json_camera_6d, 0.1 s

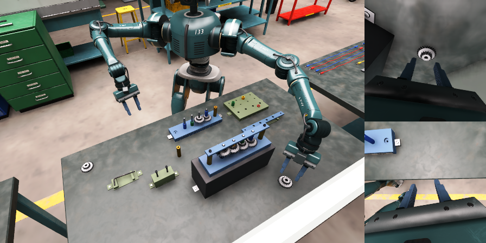R -242 -56 994, 26 84 48, -79 47 -40, 46. L 423 205 775, -20 87 45, 77 42 -47, 46. Base. Camera 779, -6 -69 -72
{"right": {"position": [-0.242, -0.056, 0.994], "rotation": [0.559, 0.281, -0.780, -0.788, 0.471, -0.396], "gripper": 0.046}, "left": {"position": [0.423, 0.205, 0.775], "rotation": [0.605, -0.256, 0.754, 0.771, 0.424, -0.475], "gripper": 0.046}, "base": [0.000, 0.000, 0.000]}

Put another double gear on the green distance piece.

{"right": {"position": [-0.242, -0.057, 0.994], "rotation": [0.559, 0.281, -0.780, -0.788, 0.472, -0.395], "gripper": 0.046}, "left": {"position": [0.417, 0.217, 0.778], "rotation": [0.596, -0.255, 0.761, 0.778, 0.416, -0.470], "gripper": 0.046}, "base": [0.000, 0.000, 0.000]}
